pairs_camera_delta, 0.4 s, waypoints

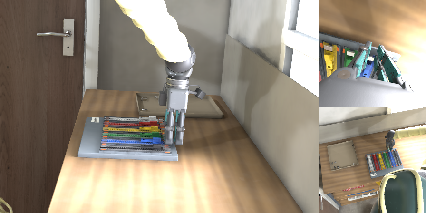R 39 86 1518, -6 96 26, 6 26 -96, 19. Base. Camera 509, 6 -96 -26

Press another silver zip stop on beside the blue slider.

position x=+2 y=+3 z=+0 rotation rx=+0.0 ry=+0.1 rz=-0.4 grip=+11 | base forward=+0 left=+0 turn_left=+0.0
